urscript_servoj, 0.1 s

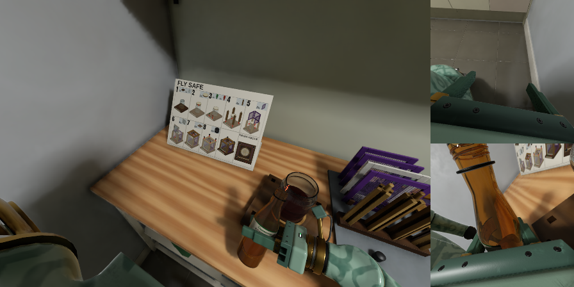R joints 38 41 -67 118 -84 29 -32, 341 38 926, 1 98 -18, 79 -12 -60, 58. L joints -5 25 -55 40 70 -64 17, -97 336 468, -71 -1 -71, 12 98 -13, 110. Torso joints 312. Base. Head 28 42. Camera 150 39 1354, 66 35 -67, 47 -88 0
servoj([0.6660, 0.7121, -1.1632, 2.0661, -1.4617, 0.5028, -0.5567]) # right
rq_move(121) # right
servoj([-0.0866, 0.4433, -0.9549, 0.6948, 1.2209, -1.1101, 0.2968]) # left
rq_move(0) # left
set_torso([0.312])
set_base([0.000, 0.000, 0.0000])
set_head([0.4875, 0.7326])

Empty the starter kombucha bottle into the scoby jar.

servoj([0.6577, 0.7976, -1.1112, 2.1079, -1.3760, 0.5419, -0.5017]) # right
rq_move(144) # right
servoj([-0.0861, 0.4425, -0.9547, 0.6923, 1.2212, -1.1092, 0.2948]) # left
set_base([0.000, 0.000, -0.0001])
